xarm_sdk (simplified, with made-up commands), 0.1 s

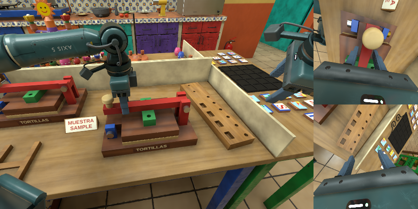R 528 -145 229, 52 8 -85, 86 -8 51, 70. L 433 255 126, 2 0 -100, 87 49 2, 42. Base. Head 20 38. Camera 111 29 425, 74 27 -61, 34 -94 0
right.set_servo_cartesian([528.3, -145.5, 228.8, 149.1, -6.7, 88.3])
right.set_gripper_position(539)
left.set_servo_cartesian([433.4, 254.6, 126.5, 179.0, 0.5, 119.2])
left.set_gripper_position(326)
base.move(0.0, 0.0, 0.0)
head.move(19.8, 37.7)

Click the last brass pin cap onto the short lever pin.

left.set_servo_cartesian([433.4, 254.6, 136.5, 179.0, 0.5, 119.2])
base.move(0.1, -0.2, 0.0)
head.move(19.7, 37.8)
